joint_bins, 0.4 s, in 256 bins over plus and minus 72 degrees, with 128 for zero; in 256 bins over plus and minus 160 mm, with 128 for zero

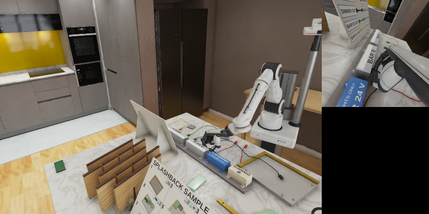R joints 8 29 101 -73 69 124, 630 -254 26, 26 -18 -95, -39 -92 7, 0, tips 24 51 154, 28 80 157, 9 64 89, -14 61 79, -32 59 72. Torso joints 491. Base. Camera 1623 164 795, -72 -57 -40, -60 80 -4

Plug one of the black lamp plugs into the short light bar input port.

128 129 127 128 128 127 0 125 128 129 129 127 128 128 128 128 128 128 128 128 128 128 128 128 128 128
